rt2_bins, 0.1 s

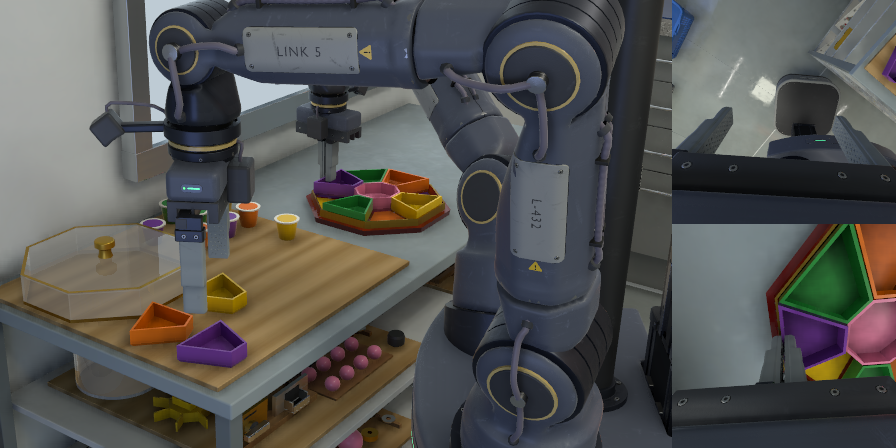R 339 -686 43, 0 0 -100, -86 51 0, 2. L 386 198 265, 0 0 -100, 0 -100 0, 110. Base. Camera 202 1103 705, 6 -92 -39, -100 -7 2

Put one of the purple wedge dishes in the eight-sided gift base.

0 128 128 127 128 128 128 255 128 128 128 128 128 128 0 128 128 128
